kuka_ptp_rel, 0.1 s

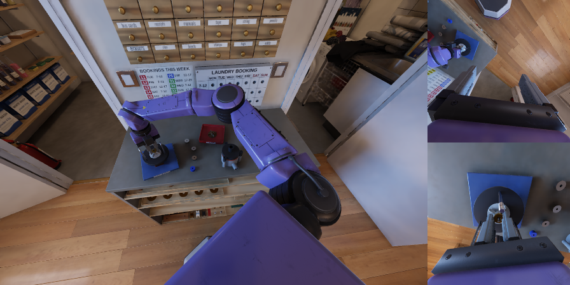R joints 101 18 68 70 80 92 23, 592 -89 101, -1 0 -100, -6 -100 0, 19. L joints 152 -1 14 47 44 -133 61, 540 171 484, 0 0 -100, 0 100 0, 94. Torso joints 779. Base. Head -40 50. Camera 109 -49 630, 49 -41 -77, -64 -77 0

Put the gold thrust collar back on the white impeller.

R: PTP_REL {A1 -0.11, A2 -0.08, A3 -0.02, A4 -0.19, A5 0.01, A6 -0.04, A7 -0.08}
R: GRIP(0.4)
L: PTP_REL {A1 -0.13, A2 -0.02, A3 0.00, A4 -0.17, A5 0.05, A6 -0.09, A7 0.06}
